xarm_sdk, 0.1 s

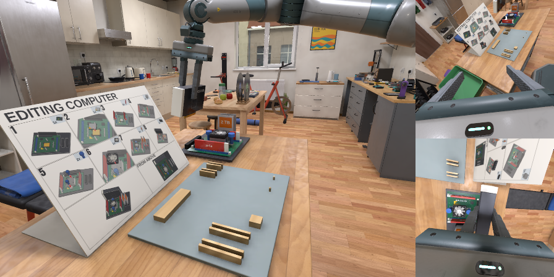R 774 -303 227, 17 0 -99, 96 -23 17, 37. L 555 482 329, 48 -62 -62, -86 -47 -20, 128. Base. Camera 552 478 337, 19 -93 -32, -98 -19 -3
right.set_servo_cartesian([773.6, -302.9, 227.3, 170.5, -2.0, 76.9])
right.set_gripper_position(243)
left.set_servo_cartesian([554.8, 481.6, 329.1, -162.4, -49.7, -74.8])
left.set_gripper_position(850)
base.move(0.0, 0.0, 0.0)

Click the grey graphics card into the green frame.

right.set_servo_cartesian([773.6, -346.4, 171.4, 178.8, -0.2, 76.8])
right.set_gripper_position(176)
left.set_servo_cartesian([555.0, 481.9, 328.7, -162.5, -49.7, -74.8])
